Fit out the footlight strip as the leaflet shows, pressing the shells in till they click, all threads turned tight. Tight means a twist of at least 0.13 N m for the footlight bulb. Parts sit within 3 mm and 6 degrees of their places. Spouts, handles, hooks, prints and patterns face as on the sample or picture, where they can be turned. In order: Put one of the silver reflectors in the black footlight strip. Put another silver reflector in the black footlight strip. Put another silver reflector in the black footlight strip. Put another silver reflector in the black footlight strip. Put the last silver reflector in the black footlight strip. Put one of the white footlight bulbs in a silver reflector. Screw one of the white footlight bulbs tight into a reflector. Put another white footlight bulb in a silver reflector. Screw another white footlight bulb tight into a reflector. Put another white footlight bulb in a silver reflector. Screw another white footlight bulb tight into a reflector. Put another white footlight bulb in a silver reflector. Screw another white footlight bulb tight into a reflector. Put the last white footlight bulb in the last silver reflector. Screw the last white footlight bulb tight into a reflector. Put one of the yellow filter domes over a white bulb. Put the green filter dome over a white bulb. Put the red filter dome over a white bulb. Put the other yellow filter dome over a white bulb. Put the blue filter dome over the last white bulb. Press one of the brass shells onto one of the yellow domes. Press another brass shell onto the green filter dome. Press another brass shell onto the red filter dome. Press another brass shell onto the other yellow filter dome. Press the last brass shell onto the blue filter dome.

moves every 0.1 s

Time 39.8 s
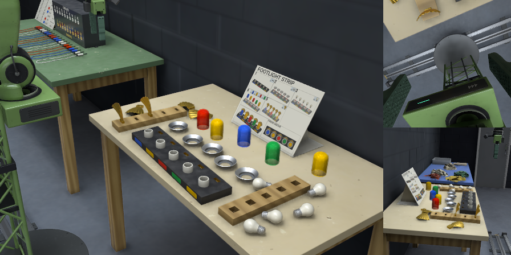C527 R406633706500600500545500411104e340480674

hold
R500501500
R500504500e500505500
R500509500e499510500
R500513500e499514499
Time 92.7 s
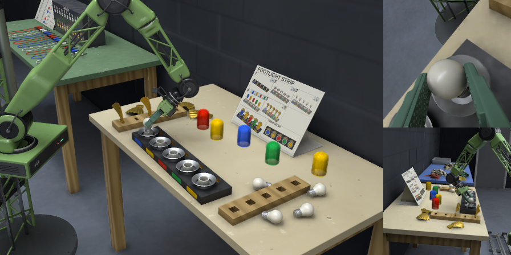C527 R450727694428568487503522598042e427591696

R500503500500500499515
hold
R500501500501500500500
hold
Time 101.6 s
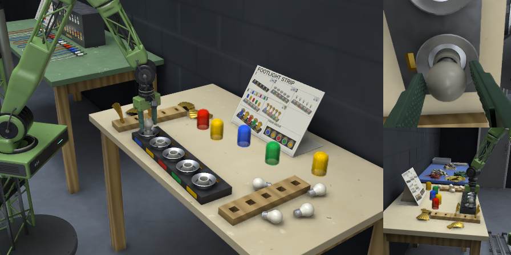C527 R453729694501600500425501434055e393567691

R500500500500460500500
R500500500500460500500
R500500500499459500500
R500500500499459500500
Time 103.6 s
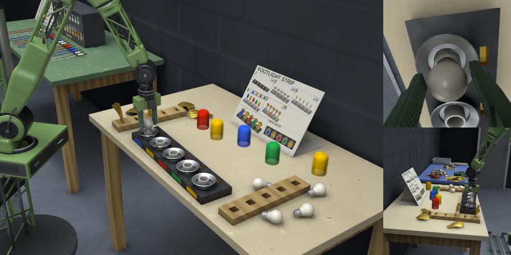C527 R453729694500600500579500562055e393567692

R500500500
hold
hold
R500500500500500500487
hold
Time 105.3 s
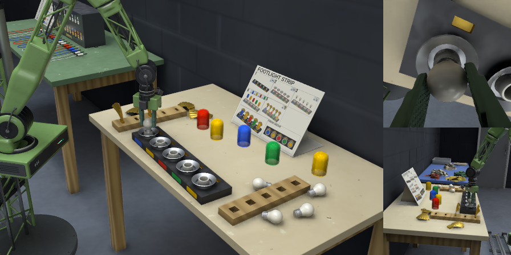C527 R454730694500600500590500456043e394568692

R499500500500541500500
R499500500500541500500
R499500500500540500500
R499500500500540500500
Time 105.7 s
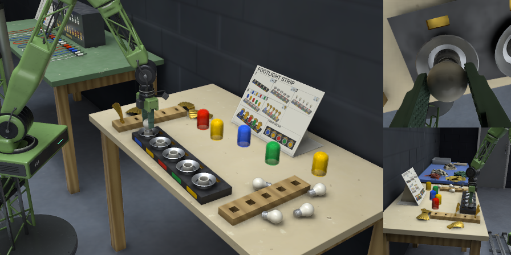C527 R454730694500600500554500416043e394568692

R499500500500541500500
R499500500500541500500
R499500500500540500500
R499500500500540500500
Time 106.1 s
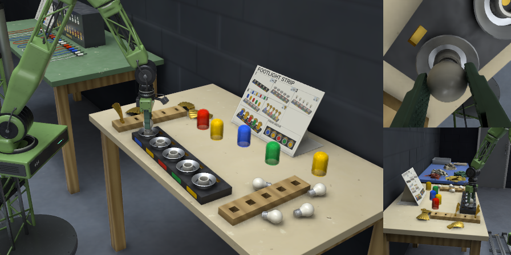C527 R454730694500600500495500400043e394568692

R499500500500541500500
R499500500500541500500
R499500500500540500500
R499500500500540501500
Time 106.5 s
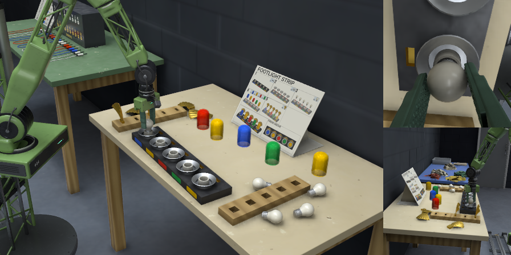C527 R454730694501600500432500427043e394568692

R499500500500540501500
R499500500500540500500
R499500500500541500500
R499500500500541500500
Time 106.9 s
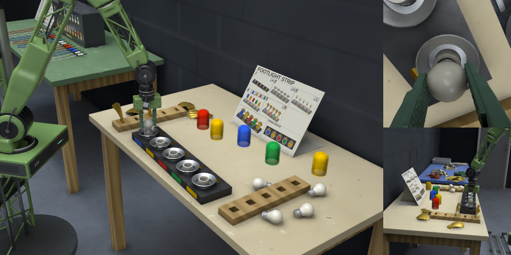C527 R454730694500600500404500472043e394568692

R499500500500540500500
R500500501500540500500
R500500500500541500500
R500500500500541500500
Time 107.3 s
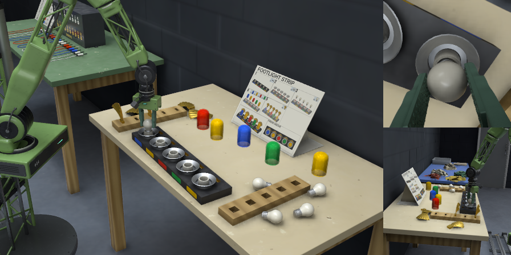C527 R454730694500600500406500533043e394568692

R500500500500540500500
R500500500500540500500
R500500500500540500500
R500500500500541500500
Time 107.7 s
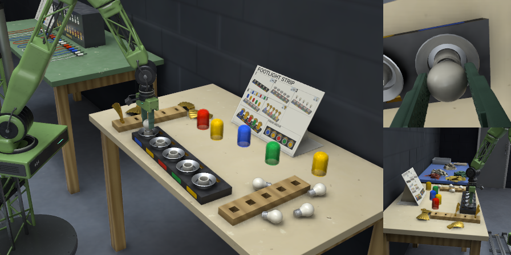C527 R453730694500600500449500586043e394568692

R500500500500532500500
R500500500500515500500
hold
hold
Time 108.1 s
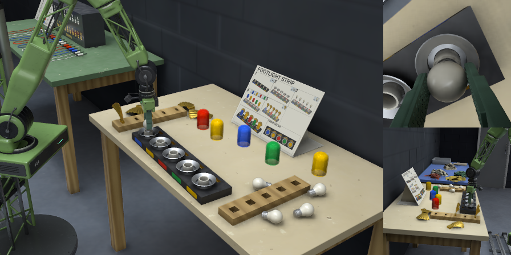C527 R453730694500600500476500597043e394568692

R500500500500499500512
hold
hold
hold
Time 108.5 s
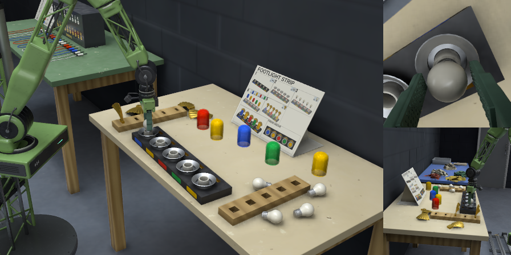C527 R453730694500600500475500597055e394568692

R500500500500498500500
R500500500500483500500
R500500500500468500500
R500499500500462500500
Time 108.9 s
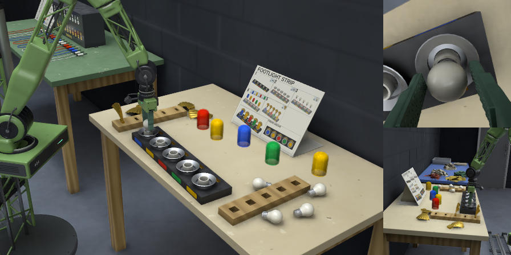C527 R453730694500600500452500588055e394568692

R500499500500460500500
R500500500500460500500
R500501500500461500500
R500500500500461500500
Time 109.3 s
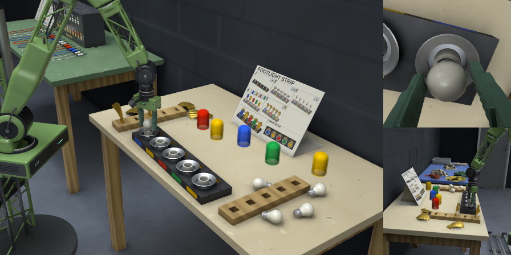C527 R453730694500600500414500551055e394568692

R500500500500460500500
R500500500500460500500
R500500500500460500500
R500500500500460500500
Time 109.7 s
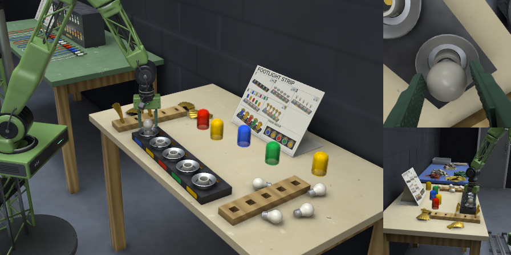C527 R453730694500600500401500485055e394568692

R500500500500461500500
R500500500500461500500
R500500500500460500500
R500500500500460500500
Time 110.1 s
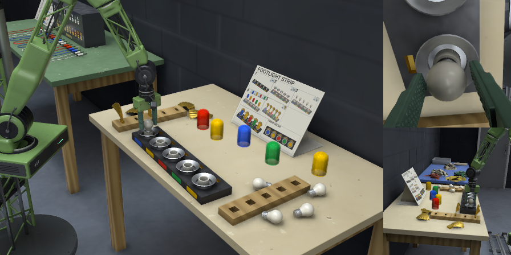C527 R453730694500600500427500431055e394568692

R500500500500461500500
R500500500500461500500
R500500500500460500500
R500500500500460500500
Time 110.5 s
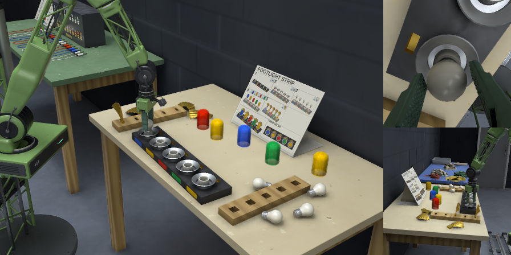C527 R454730694500600500472500404055e394568692

R500500500500460500500
R500500500500460500500
R500500500500461500500
R500500500499461500500
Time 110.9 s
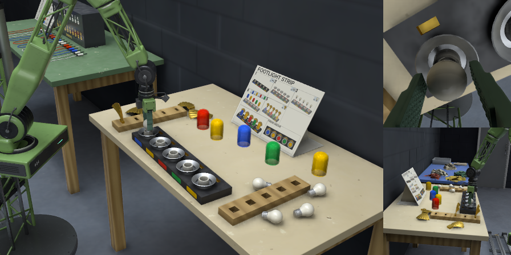C527 R453730694500600501539500408055e394568691

R500500500499460500500
R500500500500460500500
R500500500500460500500
R500500500500461500500
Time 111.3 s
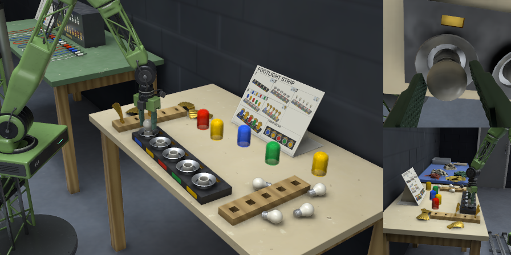C527 R453730694500600500585500447055e394568692

R500500500500461500500
R500500500500460500500
R500500501500460500500
R500500500500461500500
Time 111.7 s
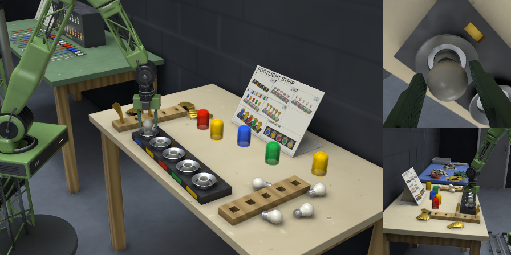C527 R453730694500600500600500504055e394568692

R500500500500461500500
R500500500500460500500
R500500500500463500500
R500500500500477500500
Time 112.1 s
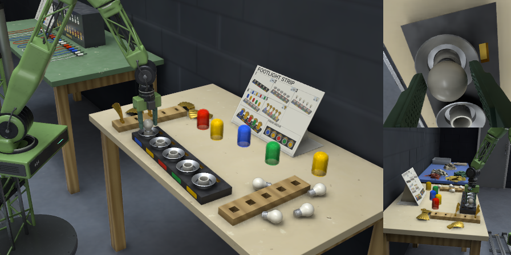C527 R453730694500600500581500559055e394568692

R500500500
hold
hold
R500500500500500500486
hold
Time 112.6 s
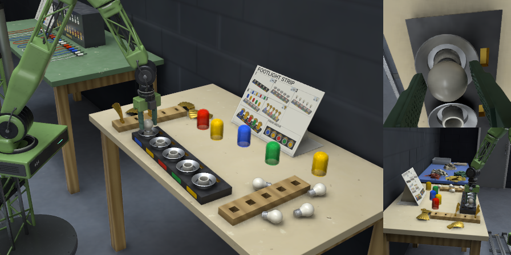C527 R453730694500600500576500565055e394568692

hold
hold
R500500500500509500500
R500500500500525500500
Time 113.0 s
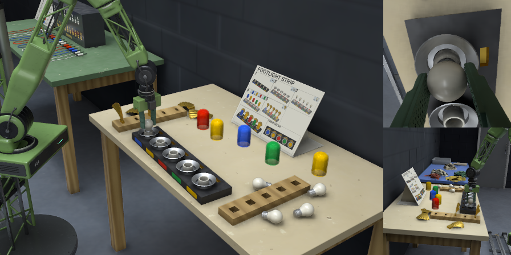C527 R454730694500600500580500560043e394568692

R500500500500536500500
R500500500500540500500
R500500500500540500500
R500500500500540500500
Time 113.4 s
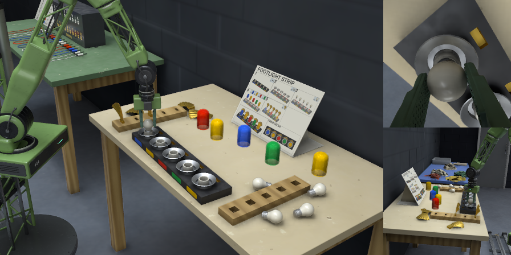C527 R454730694500600500600500507043e394568692

R500500500500540500500
R499500500500540500500
R499500500500539500500
R499500500500539500500
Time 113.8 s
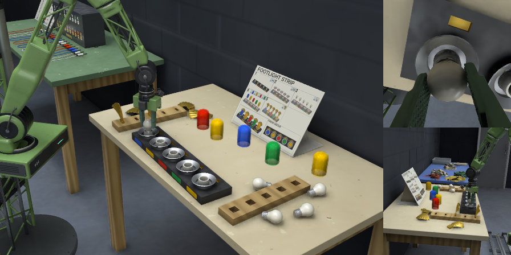C527 R454730694500600500586500449043e394568692

R499500500500540500500
R499500500500540500500
R499500500500540500500
R499500500500540500500
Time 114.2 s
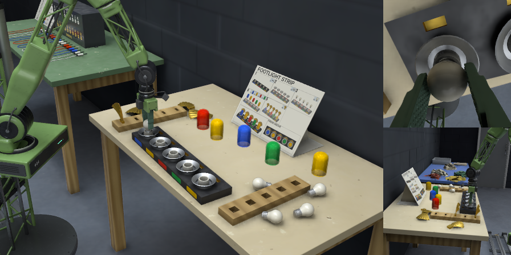C527 R454730694500600500541500409043e394568692

R499500500500540500500
R499500500500539501500
R499500500500539501500
R499500500500540500500
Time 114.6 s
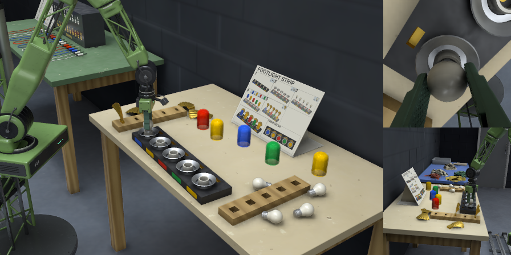C527 R454730694500600500490500401043e394568692

R499500500500540500500
R499500500500540500500
R499500500500540500500
R499500500500540500500
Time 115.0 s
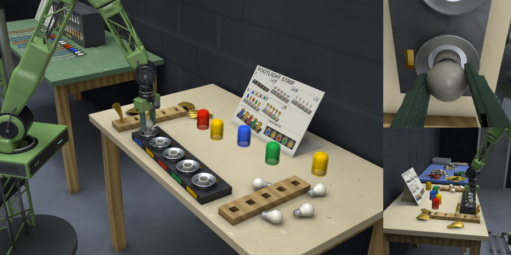C527 R454731694500600500434500425043e394568692

R499500500500540500500
R499500500500539500500
R499500500500539500500
R499500500500540500500
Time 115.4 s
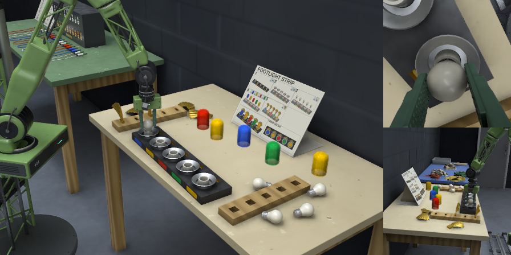C527 R454731694500600500401500483043e394568692

R500500500501540500500
R500500500501540500500
R500500500500540500500
R500500500500539500500
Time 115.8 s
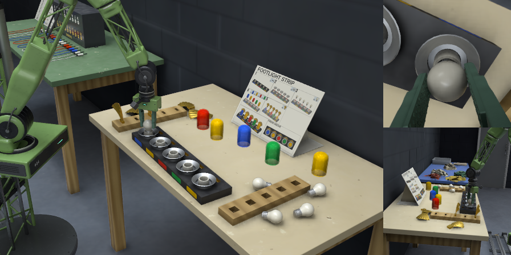C527 R454731694500600500410500543043e394568692

R500500500500539500500
R500500500500540500500
R500500500500540500500
R500500500500540500500
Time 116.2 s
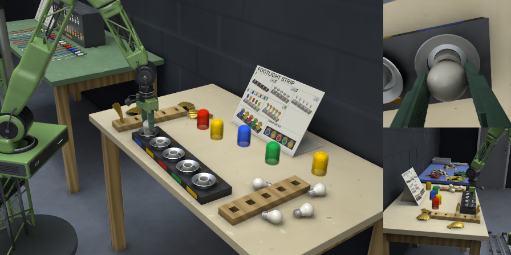C527 R454731694500600500450500587043e394568692

R500500500500531500500
R500500500500514500500
R500500500500503500500
hold
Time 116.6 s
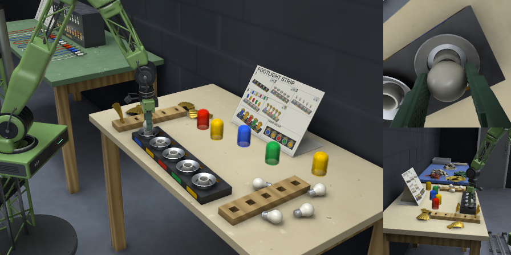C527 R454731694500600500476500597043e394568692

hold
R500500500500500500512
hold
hold
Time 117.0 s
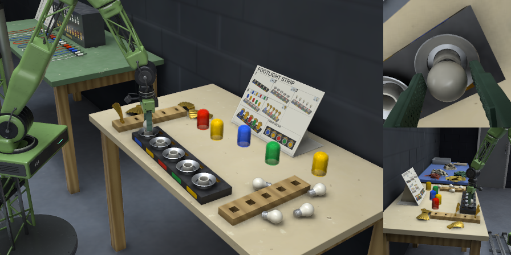C527 R454731694500600500476500597055e394568692

hold
R500500500500491500500
R500500500500474500500
R500500500500463500500
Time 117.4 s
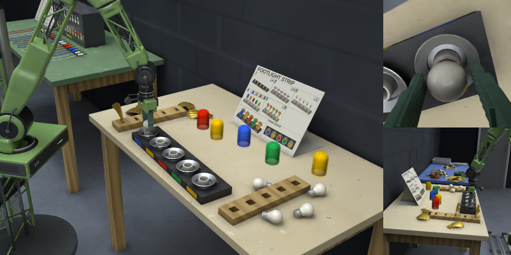C527 R454731694500600500452500588055e394568692

R500500500500461500500
R500500500500460500500
R500500500500460500500
R500500500500460500500
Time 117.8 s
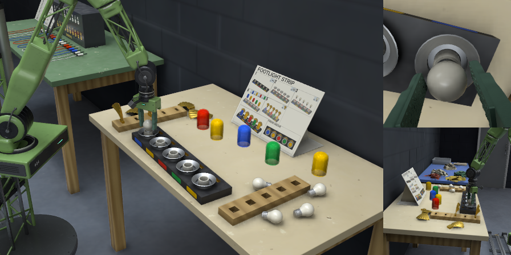C527 R454731694500600500411500545055e394568692

R500500500500460500500
R500500500500460500500
R500500500500460500500
R500500500500460500500
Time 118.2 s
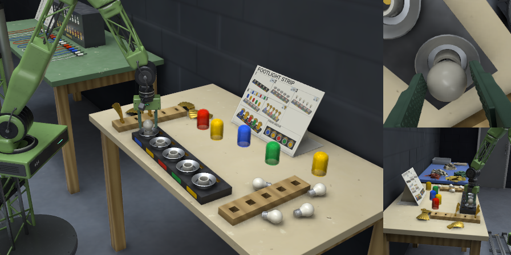C527 R454731694500600500401500485055e395568692

R500500500500460500500
R500500500500460500500
R500500500500460500500
R500500500500460500500
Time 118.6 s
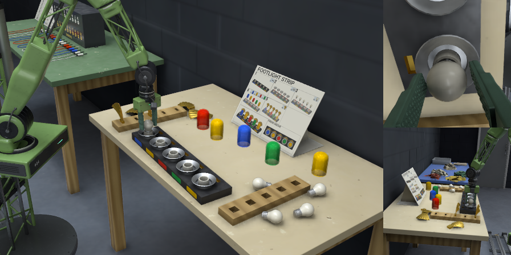C527 R454731694500600500428500431055e395568692

R500500500500460500500
R500500500500460500500
R500500500500460500500
R500500500500460500500
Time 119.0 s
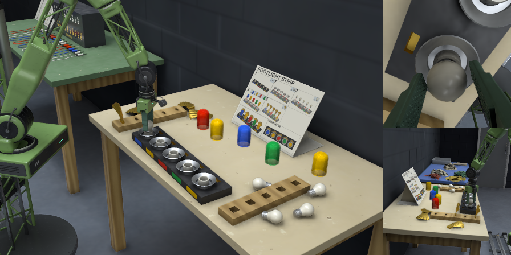C527 R454731694500600500481500402055e395568692

R500500500500460500500
R500500500500460500500
R500500500500460500500
R500500500500460500500
